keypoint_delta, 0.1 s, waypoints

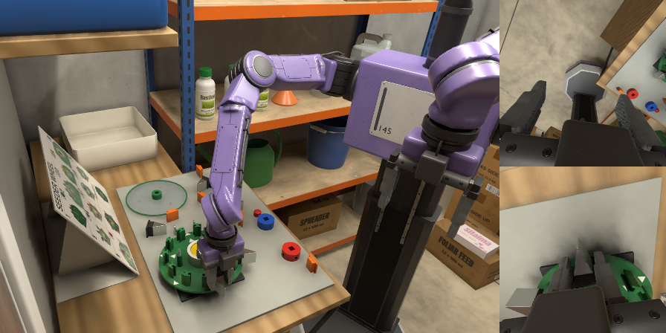R -24 694 626, 0 100 0, -88 0 -47, 31. L 283 348 466, 0 100 0, -79 0 61, 94. Base. Camera 770, 4 52 85, 100 -7 0

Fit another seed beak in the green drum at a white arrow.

R494464508500501499500501499 L501501500 B501500500
